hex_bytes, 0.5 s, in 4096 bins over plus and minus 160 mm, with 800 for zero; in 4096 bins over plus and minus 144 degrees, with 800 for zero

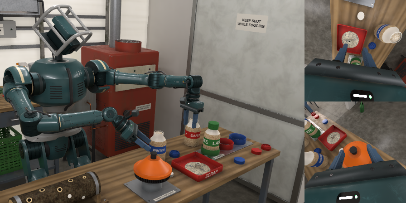R 16 579 1249, 80 60 0, 1 -1 -100, 68. L 215 546 1434, 0 100 -2, -63 1 78, 46. Base. Camera 797, 2 30 96, 100 -6 0

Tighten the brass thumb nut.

74EAE23D27AE7FF84445880080080080080080095F800800800
